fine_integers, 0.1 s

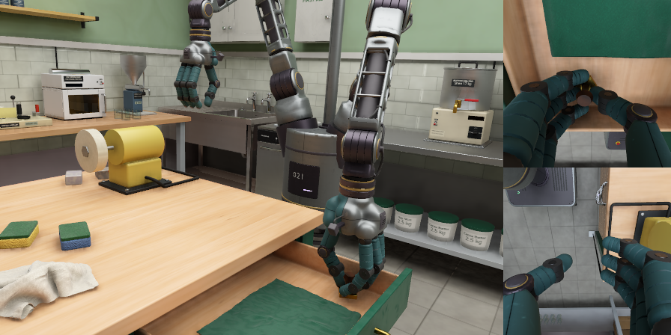R 428 -352 1174, 0 0 -100, 100 0 0, 56, tips 0 -44 232, 37 41 235, 0 41 235, -37 41 235. L 688 468 790, -1 1 -100, 0 -100 -1, 12, tips 0 18 231, 37 -8 233, 0 -23 234, -37 -8 233. Camera 1577 843 1308, -76 -60 -24, -63 78 4
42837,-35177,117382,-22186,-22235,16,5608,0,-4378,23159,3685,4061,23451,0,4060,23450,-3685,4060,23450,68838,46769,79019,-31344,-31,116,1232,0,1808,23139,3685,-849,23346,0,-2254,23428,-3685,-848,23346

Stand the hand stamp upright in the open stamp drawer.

42846,-35145,117389,-22180,-22230,5,5605,0,-4367,23169,3685,4106,23461,0,4105,23461,-3685,4105,23460,68927,46792,79037,-31342,-36,111,33,0,1401,23021,3685,-921,23353,0,-1672,23238,-3685,-920,23353
